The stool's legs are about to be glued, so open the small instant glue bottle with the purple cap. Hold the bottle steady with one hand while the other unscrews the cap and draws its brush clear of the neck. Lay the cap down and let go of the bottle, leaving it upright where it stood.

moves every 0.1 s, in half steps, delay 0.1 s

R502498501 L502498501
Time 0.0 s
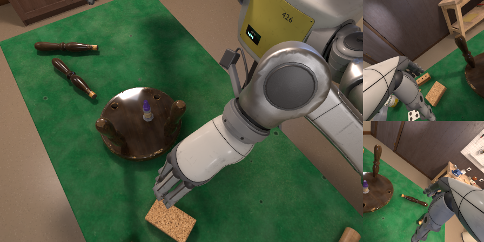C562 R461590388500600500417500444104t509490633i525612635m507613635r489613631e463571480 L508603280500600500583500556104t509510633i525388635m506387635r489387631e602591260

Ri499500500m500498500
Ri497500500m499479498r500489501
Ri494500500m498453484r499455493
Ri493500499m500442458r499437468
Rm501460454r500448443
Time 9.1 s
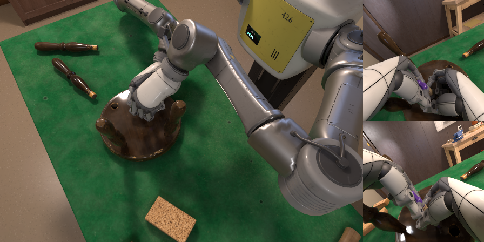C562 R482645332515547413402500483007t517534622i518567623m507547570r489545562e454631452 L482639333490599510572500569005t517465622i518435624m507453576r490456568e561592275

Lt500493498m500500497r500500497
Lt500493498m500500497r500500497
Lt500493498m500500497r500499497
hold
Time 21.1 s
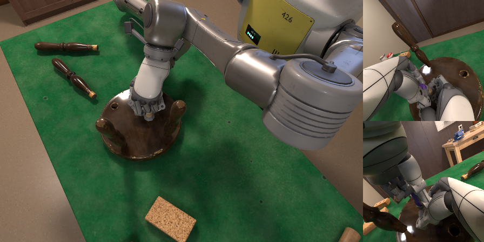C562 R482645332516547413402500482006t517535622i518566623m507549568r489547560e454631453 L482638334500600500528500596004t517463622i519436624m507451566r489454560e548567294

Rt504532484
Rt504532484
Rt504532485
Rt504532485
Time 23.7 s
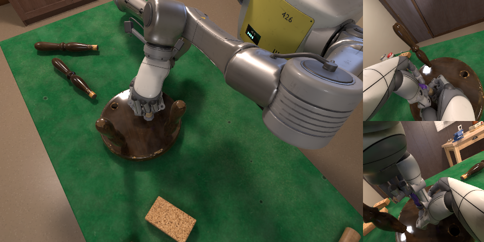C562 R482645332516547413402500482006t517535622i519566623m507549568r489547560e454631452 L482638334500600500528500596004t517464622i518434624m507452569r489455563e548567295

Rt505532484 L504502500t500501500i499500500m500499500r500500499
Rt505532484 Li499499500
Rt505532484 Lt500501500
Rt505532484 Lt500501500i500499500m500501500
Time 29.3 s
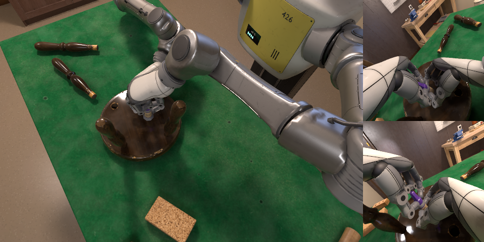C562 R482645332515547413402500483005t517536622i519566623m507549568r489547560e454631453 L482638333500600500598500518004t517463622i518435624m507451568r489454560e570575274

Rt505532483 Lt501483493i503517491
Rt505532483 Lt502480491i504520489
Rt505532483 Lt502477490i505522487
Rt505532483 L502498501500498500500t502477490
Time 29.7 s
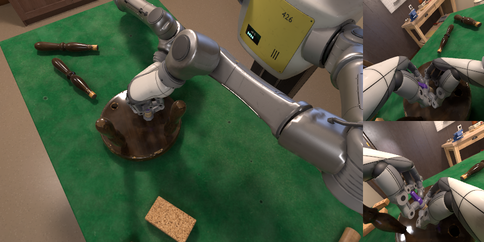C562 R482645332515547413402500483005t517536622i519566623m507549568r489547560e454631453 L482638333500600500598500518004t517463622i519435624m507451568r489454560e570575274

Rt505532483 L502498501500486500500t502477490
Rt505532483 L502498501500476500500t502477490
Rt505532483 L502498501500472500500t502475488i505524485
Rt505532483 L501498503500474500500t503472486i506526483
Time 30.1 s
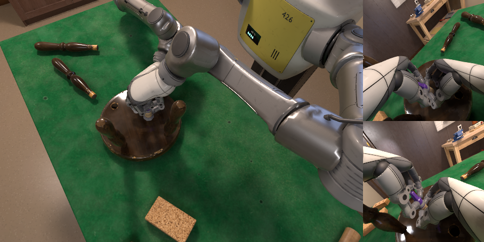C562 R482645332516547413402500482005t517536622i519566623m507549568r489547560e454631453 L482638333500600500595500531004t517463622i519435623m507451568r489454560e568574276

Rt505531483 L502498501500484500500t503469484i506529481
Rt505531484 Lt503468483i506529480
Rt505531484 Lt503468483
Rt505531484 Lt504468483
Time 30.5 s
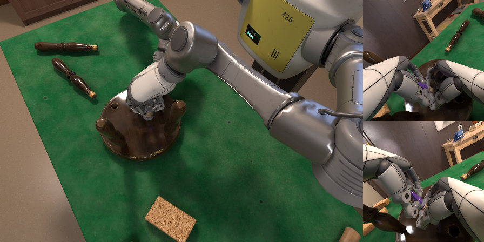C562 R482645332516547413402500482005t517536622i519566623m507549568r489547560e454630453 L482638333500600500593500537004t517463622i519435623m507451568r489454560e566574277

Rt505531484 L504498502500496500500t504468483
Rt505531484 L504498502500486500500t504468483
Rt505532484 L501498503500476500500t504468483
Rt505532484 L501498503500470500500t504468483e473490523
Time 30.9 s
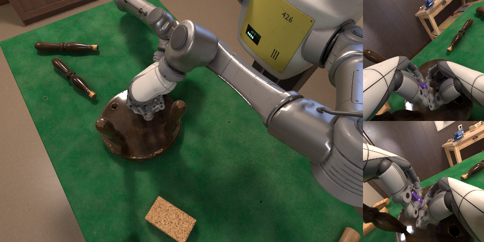C562 R482645332516547413402500482005t517536622i519566623m507549568r489547560e454630453 L482638333500600500589500545004t517463622i519436623m507451568r489454560e564574278

Rt505531484 L502498501498472499500t504468483
Rt505531484 L504498502498484499500t504468483i506529481
L504498502500494500500t504468484
Lt504469484
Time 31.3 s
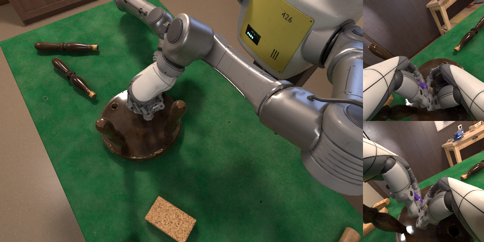C562 R482645332516547413402500482005t517536621i519566623m507549568r489547560e454631453 L482638333500600500583500555004t517463622i519436623m507451568r489454560e562572280

Lt503468484
L502498501500496500500t503468483
L502498501500484500500t503468483
L502498501500474500500t503468483
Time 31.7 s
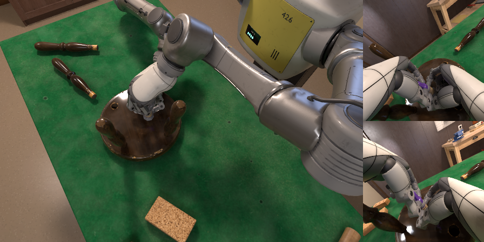C562 R482645332516547413402500482005t517536621i519566624m507549568r489547560e454631453 L482638333500600500582500557004t517463622i519436623m507451568r489454560e562572280

L501498503500470500500t503468484
L503498504498474499500t503469484
L504498502498484499500t503469484
Lt503469484
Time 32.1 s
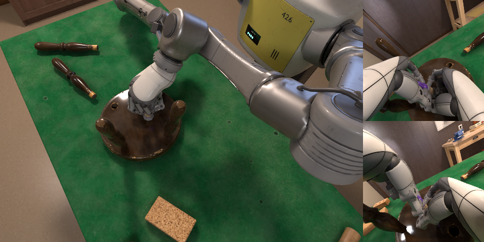C562 R482645332516547413402500482005t517536621i519567624m507549568r489547560e454630453 L482638334500600500571500571003t517463622i519436623m507451568r489454560e557571284

Lt503469484
Lt503469484
L502498501500496500500t503469484
L502498501500488500500t503469484
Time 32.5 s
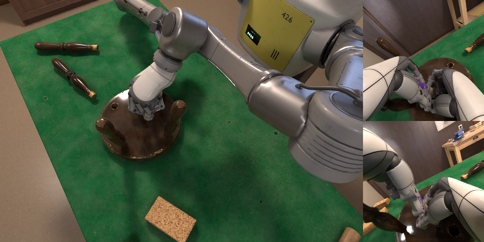C562 R482645332516547413402500482005t517536621i519567624m507549568r489547560e454631453 L482638333500600500570500571003t518463622i519436623m507451568r489454560e557571284

Rt505530486i506470480 L504498502500480500500t503469484
L504498502500476500500t503469484e482492518
L504498502500478500500t503469484
Lt503469484
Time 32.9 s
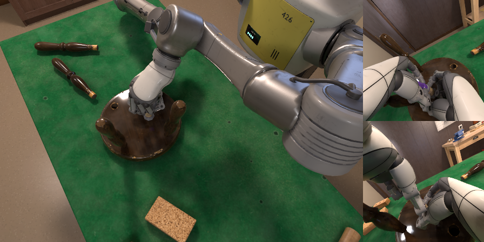C562 R482645332516547413402500482005t517536621i519567624m507549568r489547560e454630453 L482638333500600500559500580003t518463622i519436623m507451568r489454560e555569287

Lt503469484
Lt503469484
Lt503469484
L504498502501496498500t503469484
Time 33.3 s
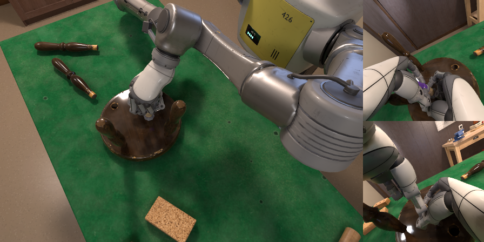C562 R482645332516547413402500482006t517536621i519567624m507549568r489547560e454630453 L482638333500600500558500581003t518463622i519436623m507451568r489454560e554569287

L504498502501488498500t503469484
L504498502500480500500t503469484
L503498504500476500500t503469484
L503498504500478500500t503469484
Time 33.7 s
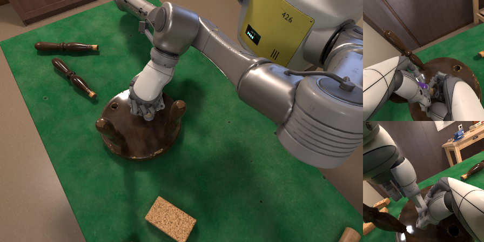C562 R482645333516547413402500482006t517536621i518566624m507549568r489547560e454630453 L482638333500600500549500587003t518463622i519435623m507451568r489454560e552569289

Lt503469484
Lt503469484
Lt503469484
Lt503469484
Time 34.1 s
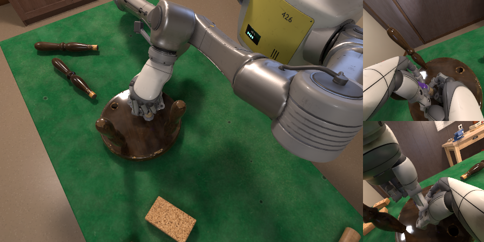C562 R482645333516547413402500482006t517536621i518566624m507549568r489547560e454630453 L482638333499600500545500590003t518463622i519435623m507451568r489454560e551569291

L503498504501502498500t503469484
L503498504501514498500t503469484
L504498502500526500500t503469484
L504498502500534500500t503469484
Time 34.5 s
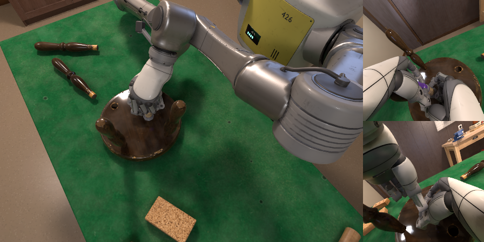C562 R482645333516547413402500482006t517536621i518566624m507549568r489547560e454630453 L482638333500600499553501585003t518462622i519435624m507451568r489454560e553569289

L504498500502530501500t502479491i504521489
L504498502503518499500t500495498i501506498
Lt500501500i501500500
Li500499500
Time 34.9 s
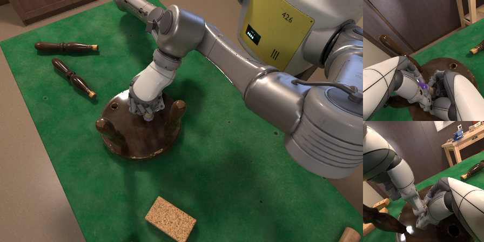C562 R482645332516547413402500483006t517536622i518566624m507549568r489547560e454631453 L482638333500600500564500577005t517464622i519434624m507451568r489454560e556570286

L501498503500500500500t500501500
L502500501i500500499
Lt500503499i500497499
Lt499506500i499494499m500502504r500502504
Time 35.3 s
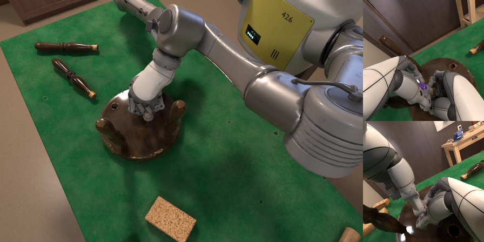C562 R482645332515547413402500483006t517535622i518566624m507549568r489547560e454631453 L482638333500600500564500577008t517465622i519432624m507451568r489454560e556570286

Li499494500m500501505r500501506
Li499497500m500501511r500501506
L502502501500506500500m500501509r500501506e503498499
L502504501500524500500i500501500m499502511r500501505
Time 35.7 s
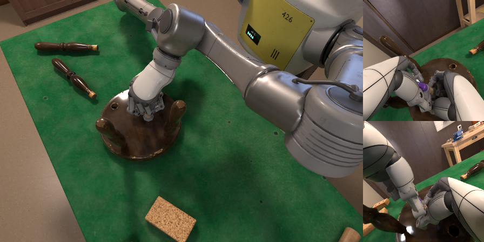C562 R482645332515547413402500483006t517536622i518566624m507549568r489547560e454631453 L482637333500600500565500576015t516471622i517427623m507453574r489455568e556570286

L503504499500534500500m499500511
L503502499500524500500m499499510r500501502
Lm500497508
Lm500497505
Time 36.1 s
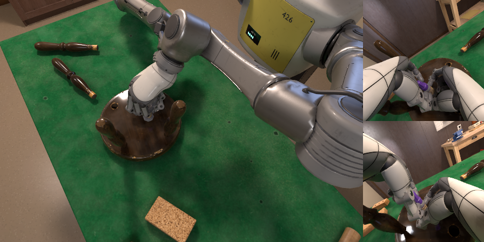C562 R482645332516547413401501483006t517536622i518567624m507549568r489547560e454631453 L482637333500600500576500565014t516471622i518427624m506455583r489457571e560571283

Lm500497504
L500500500t500503500i500498500m500497502
L500492500i499497500
L500482500m500498501
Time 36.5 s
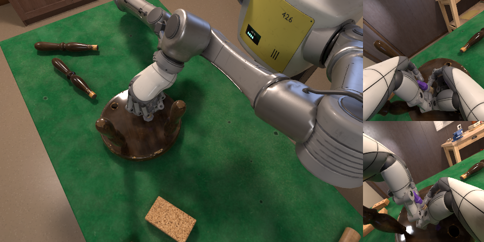C562 R481645332516547413401501483006t517536622i518567624m507549568r489547560e454631453 L482637333500600500576500565018t516473622i518425624m506452585r489457572e560570283

L502470501m500499502
L502462501t500501500m500499501
Rt505531485i507471480 L502456501i500501500m500499500
R502502501t505531485 L502458501m500500497
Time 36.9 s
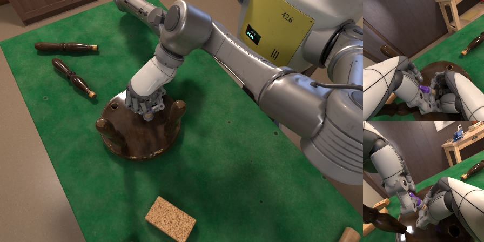C562 R482645332515547413402500483006t517536622i518566624m507549568r489547560e454631452 L482630333500600500576500564021t516474622i517424624m507451586r489457572e561567283

Rt505531485 L502466501m500501496
L502478501
Rt505531485 L503488499m500501498
Rt505531485 Lm500501498
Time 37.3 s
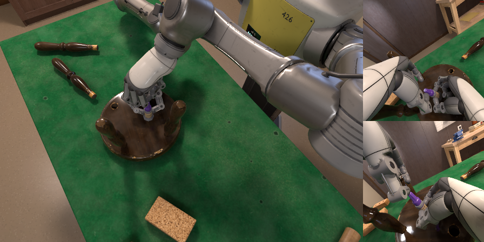C562 R482645332515547413402500483006t517536622i518566624m507549568r489547560e454631453 L482626334500600500576500564020t516474622i517424624m507452582r489457572e562564284

Rt505531485
Rt505531485
Rt505531485
Rt505531485
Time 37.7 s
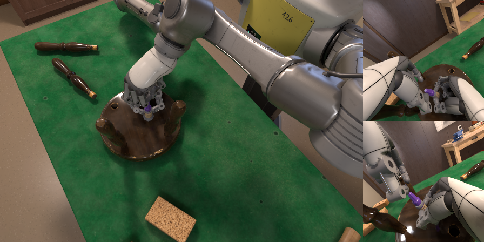C562 R482645332515547413402500483006t517536622i518566623m507549568r489547560e454631453 L482625333500600500576500564020t516474622i517424624m507453580r489457572e562564284

R503500499t503521491i504479488
Rt501505499i501495498
Rt500499500i499500500 L502498501
Ri499501500
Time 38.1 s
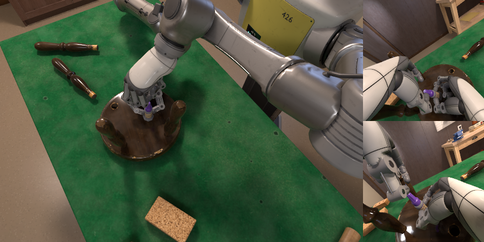C562 R482645332515547413402500483007t517535622i520567624m507549568r489547560e454631452 L482626333500600500576500564020t516474622i517424624m507453580r489457572e562564284

Ri499500500 L502498501
R502498501
Rt499498500i499502499
Rt500497500
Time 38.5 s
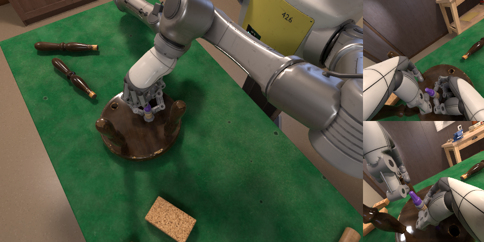C562 R482645332515547413402500483009t517533622i518569624m507549568r489547560e454631453 L482625333500600500576500564020t516474622i517424624m507453580r489457572e562564284

Ri500502499
Rm500499503r500499503
Rt500498500i500502500m500498507r500499506
Rm500498508r500499506
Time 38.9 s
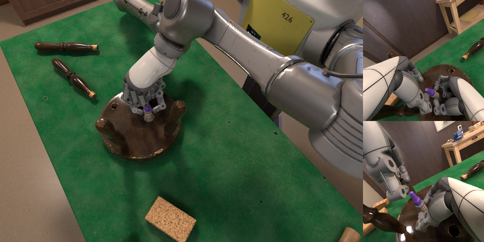C562 R482645332515547413402500483013t516531622i518571623m507548571r489546563e454631453 L482625333500600500576500564020t516474622i517424624m507453580r489457572e562564284

Rt500497500i500503501m500499507r500499506
Rt499495500i499505500m500500505r500498505
Rt499494500i499506500
Rt499495500r500499502
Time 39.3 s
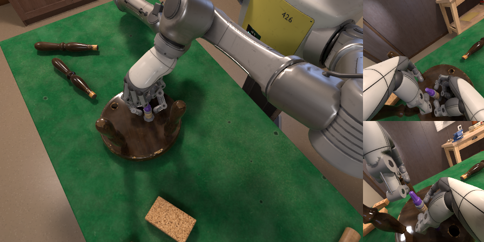C562 R482645332515547413402500483020t516526622i517576623m507547579r489544570e454631453 L482625333500600500576500564020t516474622i517424624m507453580r489457572e562564284

Rm500500501
hold
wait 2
R503500499507490504500
R504504497515482505500
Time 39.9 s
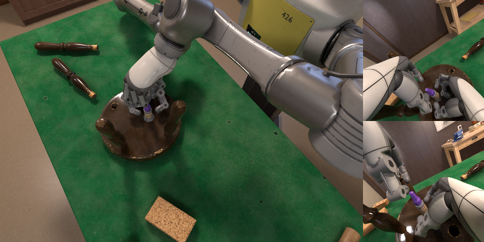C562 R482645332515547413402500483024t515523622i517578623m507547580r489543571e454631453 L482625333500600500576500564020t516474622i517424624m507453580r489457572e562564284

R502504496519478507500
R501504498520478505500
R501502498518476504500
R501502498517478506500
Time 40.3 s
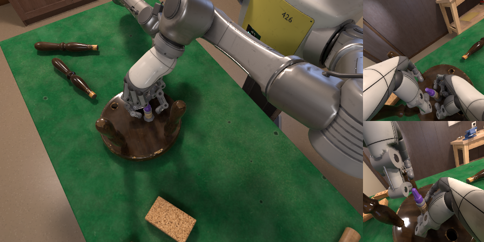C562 R482647332526559424406500467024t515523622i517578623m507547580r489543571e452621455 L482625333500600500576500564020t516474622i517424624m507453580r489457572e562564284

R503500499512486503500
R502498501
hold
hold
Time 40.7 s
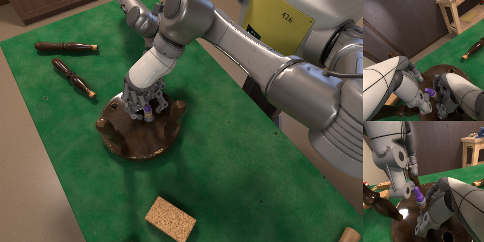C562 R483648332531564430409500459024t515523622i517578623m507547580r489543571e452617455 L482625333500600500576500564020t516474622i517424624m507453580r489457572e562564284

Rt500502500i500498500
Rt501505500i501495500
Rt501505500
Rt501505500i501495500
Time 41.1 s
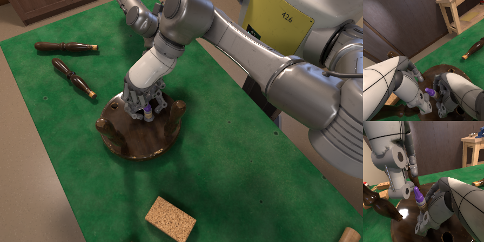C562 R482648332531564430409500459018t516527622i518574623m507547580r489543571e452617455 L482625333500600500576500564020t516474622i517424624m507453580r489457572e562564284

Ri500497499
Rt501512497i502488496m500500498r500500498
Rt500502500i500499500m500501500r500500501
Rt501508498i501493498m500500499r500500499
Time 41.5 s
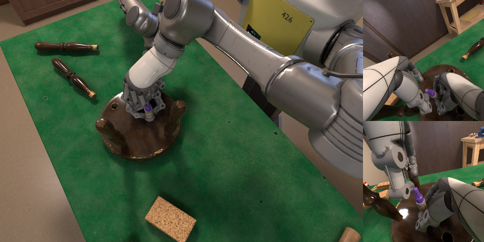C562 R482648332531564430409500459008t517533621i519568622m507547579r489543570e452617455 L482625333500600500576500564020t516474622i517424624m507453580r489457572e562564284

Rt500497501i499504502m500500501r500500501
R503500499t499496501i499504502m500500501
R503502499
R502504501
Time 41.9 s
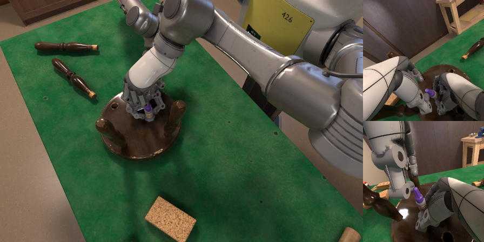C562 R482648332531564430409500459013t516530622i518572624m507547580r489543571e452618455 L482625333500600500576500564020t516474622i517424624m507453580r489457572e562564284

R502504501t500501500i500499500
Rt500501500
hold
R502500501
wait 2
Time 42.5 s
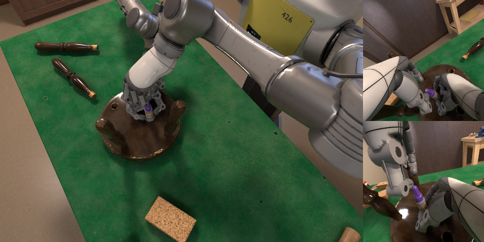C562 R482649332531564430409500459012t516531622i518571624m507547580r489543571e452618455 L482625333500600500576500564020t516474622i517424624m507453580r489457572e562564284

hold
R502500501
R502502501
R504504502
R504504500
R503504499
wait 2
R503500499t500502500i500497500
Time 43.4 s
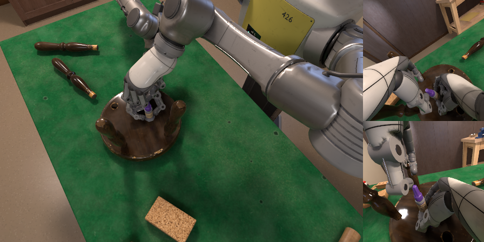C562 R482649332531565430409500459012t516531622i518571624m507547580r489543571e452618455 L482625334500600500576500564020t516474622i517424624m507453580r489457572e562564284

R503498499t501505500i501494500
R504498502498500499500t501505500
Rt501505500i501494500
Rt500503499i500496498
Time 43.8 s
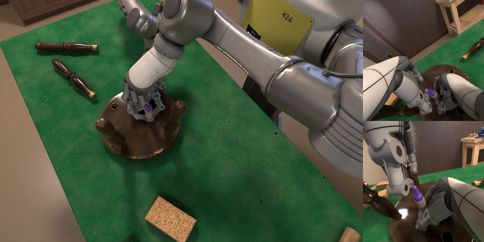C562 R482649332531565430409500460008t517533623i518568625m507547580r489543571e452618455 L482626333500600500576500564020t516474622i517424624m507453580r489457572e562564284

R503498499t501505498i501494497m500500497r500500497
hold
Rm500500496r500500497
Rm500500497r500500497
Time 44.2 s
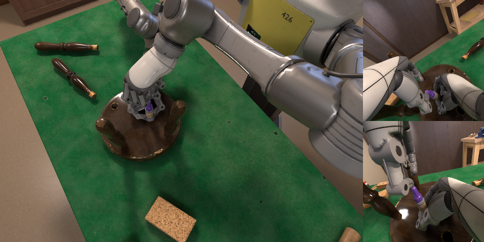C562 R482649332531564430409500459007t517533623i519566624m507547577r489543569e452618455 L482625333500600500576500564020t516474622i517424624m507453580r489457572e562564284

Rm500500497r500500497
Rt500506498m500500497r500500497
Rt501511496i501490495m500500497r500501497
R502500501t501516494i502485492m500500497
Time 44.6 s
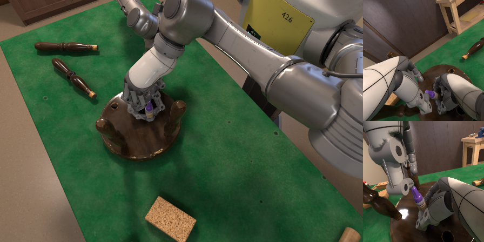C562 R482649332531564430409500459007t517533623i519566624m507547573r489543565e452618455 L482625333500600500576500564020t516474622i517424624m507453580r489457572e562564284

Rt502516494m500500497r500501498
R502504501t502517494m500500497r500501498
Rt502520493i504482491m500501498r500501498
R502506501t502523491i504479488m500501498r500501498
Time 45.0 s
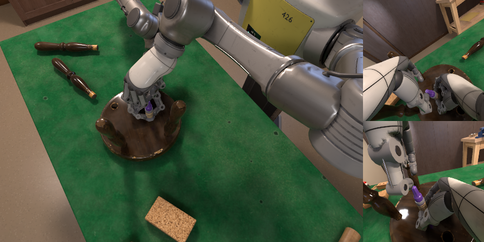C562 R483649332531564430409500459007t517534622i518566624m507547569r489545562e452619455 L482625334500600500576500564020t516474622i517424624m507453580r489457572e562564284

R503508499t503526489i504476486r500501499
R501510498t503528487i502473483r500501499
Rt504531486i503471481
R500510500t504532485i504469479
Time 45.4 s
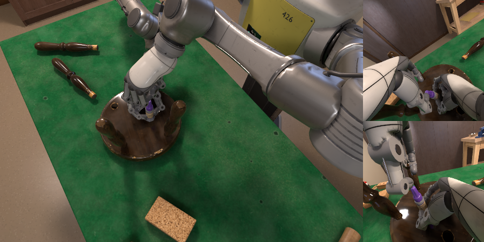C562 R483649332531564430409500459007t517534622i520567624m507548568r489546560e452619455 L482625334500600500576500564020t516474622i517424624m507453580r489457572e562564284

Rt504533485i506469479
Rt504533484
Rt504533485 L503500499500502500500t500498500i500502500
Rt504533485 L503508499500508500500t501495500i501505500
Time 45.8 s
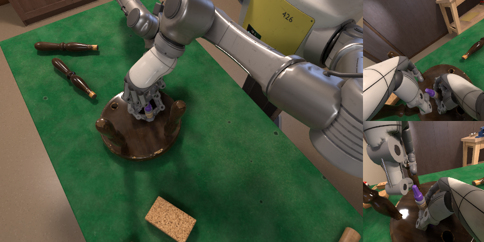C562 R483649332531564430409500459007t517534622i519567624m507548568r489546560e452619455 L482625334500600500577500564020t516474622i517425624m507453580r489457572e562565284

Rt504533484 L504516497500516500500i501505500
Rt504533484 L504526495500522500500i500503499e514520480
Rt504533484 L504532495500526500500t501488497i502512496m500500497r500499498e515524478
Rt504533485 L503530499502524501500t500499500i500502500m500501500r500499500
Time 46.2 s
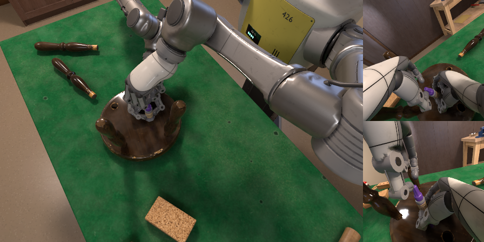C562 R483649332531564430409500459007t517534622i519567624m507548568r489546560e452619455 L483630333500600500584500555012t516469622i518430623m507453580r489457571e565568280

Rt504533485 L503526499502522501500t500492498i501508498m500500499r500500498
Rt504533485 L503520499500516500500t499505501i499494502m500500502r500500501
Rt505533484 L502514501500512500500
Rt505533484 L502508501i499494502m500500501
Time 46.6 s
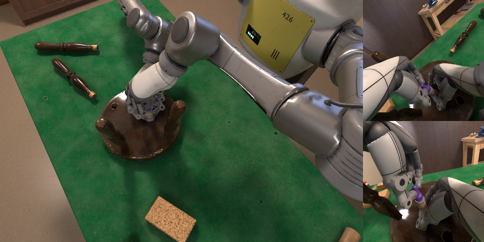C562 R483649332531564430409500459007t517534622i519567624m507548568r489546560e452619455 L483635333500600500591500542006t517465621i519433623m507453580r489456571e566572277

Rt505533484
Rt505533484 Li499500500
Rt505533485 Li500501500
Rt505533485
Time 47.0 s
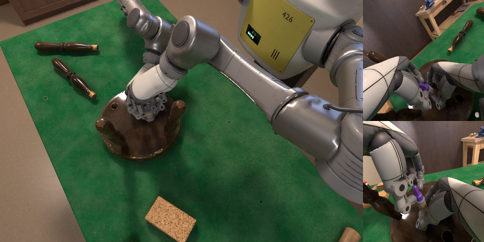C562 R483649332531564430409500459007t517534622i519567624m507548568r489546560e452619455 L483635333500600500591500541011t517469622i518429624m507453580r489456571e567573277

Rt505533484
Rt505533484 L498500499
Rt505533484
Rt505533485
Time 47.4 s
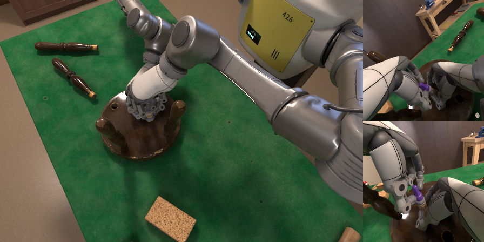C562 R483649332531564430409500459007t517534622i519567624m507548568r489546560e452619455 L483635333500600500591500541011t517469622i518430624m507453580r489456571e567573277

Rt505533485 L501498498
Rt505533484
Rt505533484
Rt505533485 Lt500497501i500504500
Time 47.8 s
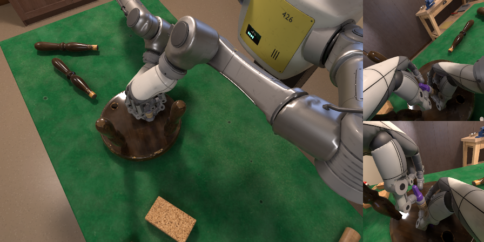C562 R483649332531564430409500459007t517534622i519567624m507548568r489546560e452619455 L483635333500600500591500541011t517469622i518430624m507453580r489456571e567573277

Rt505533485 Lt501496501i501505500
Rt505533485 Lt501495500i501506500
Rt505533485 Lt501494500i501506500
Rt505533484 Lt501494500i500506500
